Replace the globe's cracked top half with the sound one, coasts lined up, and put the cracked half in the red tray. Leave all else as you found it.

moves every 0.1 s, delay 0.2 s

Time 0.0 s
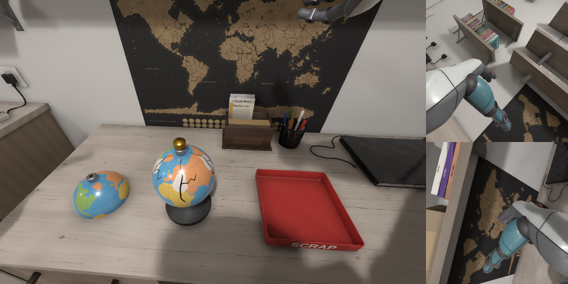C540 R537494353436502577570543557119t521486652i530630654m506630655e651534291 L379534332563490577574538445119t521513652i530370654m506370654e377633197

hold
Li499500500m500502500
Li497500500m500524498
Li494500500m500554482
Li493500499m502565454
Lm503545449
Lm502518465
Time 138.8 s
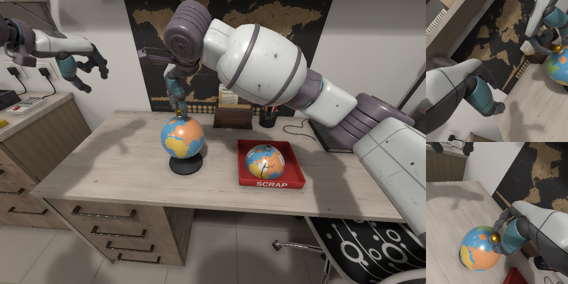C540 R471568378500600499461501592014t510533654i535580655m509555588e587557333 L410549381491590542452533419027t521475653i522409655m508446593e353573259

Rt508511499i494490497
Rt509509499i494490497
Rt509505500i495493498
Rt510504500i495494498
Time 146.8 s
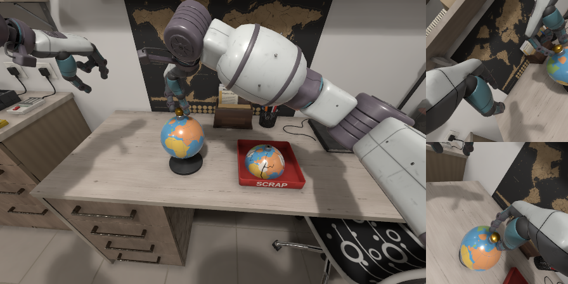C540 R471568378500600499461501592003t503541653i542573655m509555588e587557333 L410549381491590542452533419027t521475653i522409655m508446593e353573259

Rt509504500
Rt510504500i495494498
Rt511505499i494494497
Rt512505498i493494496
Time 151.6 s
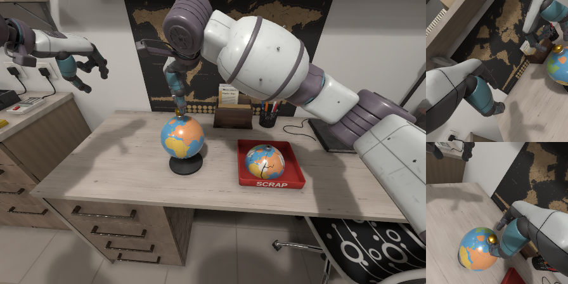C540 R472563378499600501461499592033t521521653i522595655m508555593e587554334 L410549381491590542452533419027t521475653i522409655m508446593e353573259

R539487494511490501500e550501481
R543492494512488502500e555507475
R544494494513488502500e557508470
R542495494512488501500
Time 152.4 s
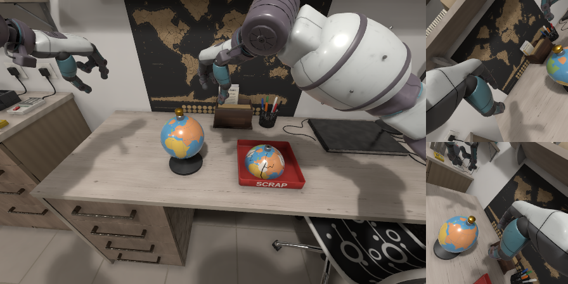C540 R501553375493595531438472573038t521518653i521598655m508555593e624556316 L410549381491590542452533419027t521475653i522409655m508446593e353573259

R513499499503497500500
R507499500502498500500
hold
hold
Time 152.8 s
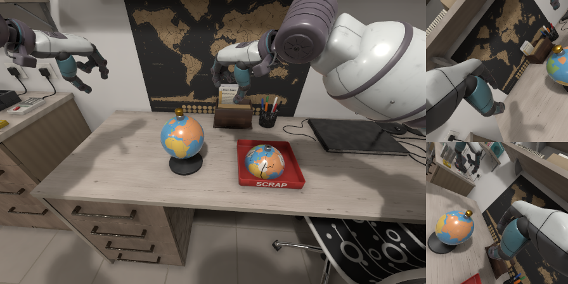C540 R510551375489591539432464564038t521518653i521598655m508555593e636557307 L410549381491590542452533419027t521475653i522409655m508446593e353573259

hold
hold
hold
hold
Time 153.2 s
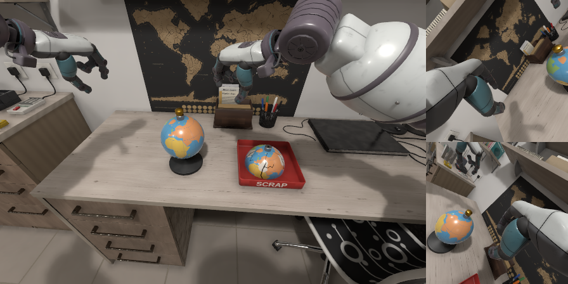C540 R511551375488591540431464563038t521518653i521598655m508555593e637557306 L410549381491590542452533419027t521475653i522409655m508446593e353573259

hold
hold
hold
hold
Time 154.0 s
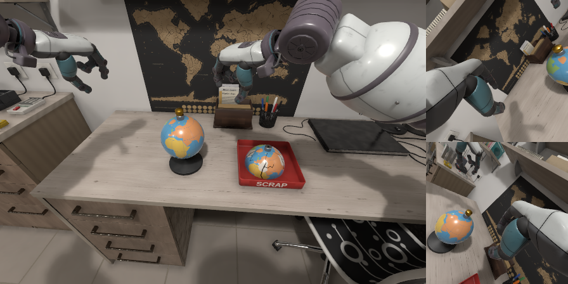C540 R511551375488591539432464563038t521518653i521598655m508555593e637557306 L410549381491590542452533419027t521475653i522409655m508446593e353573259

done
